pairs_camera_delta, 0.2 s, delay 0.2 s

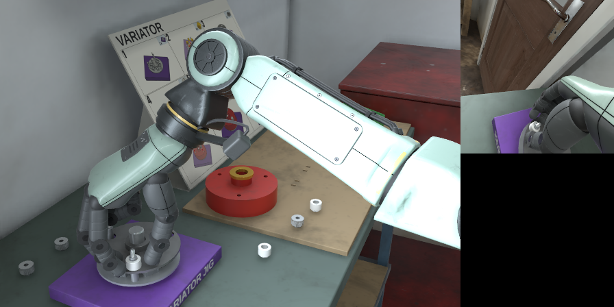R -119 127 672, 0 90 43, -97 11 -22, 24, tips 20 35 148, 31 77 150, 8 79 150, -13 50 70. Camera 1278, 0 -90 -43

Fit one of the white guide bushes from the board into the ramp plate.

position x=+0 y=-16 z=-8 grip=+3 thumb thumb_x=+0 thumb_y=-1 thumb_z=+0 index index_x=-1 index_y=+1 index_z=+0 middle middle_x=+0 middle_y=-1 middle_z=+0 ring ring_x=+0 ring_y=-2 ring_z=+9
